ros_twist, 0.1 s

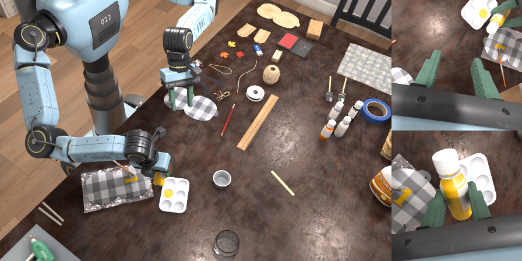R 538 -260 863, 12 27 -96, 92 33 21, 32. L 492 -86 999, 30 -31 -90, -54 -83 10, 46. Camera 916 -687 1885, -30 50 -81, 82 57 4

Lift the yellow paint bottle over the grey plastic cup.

right_twist: {linear: {x: 0.000, y: 0.144, z: 0.032}, angular: {x: 0.92, y: 0.02, z: -0.15}}
right_gripper: {position: 0.026}
left_twist: {linear: {x: 0.000, y: 0.000, z: 0.000}, angular: {x: 0.00, y: 0.00, z: 0.00}}
left_gripper: {position: 0.046}
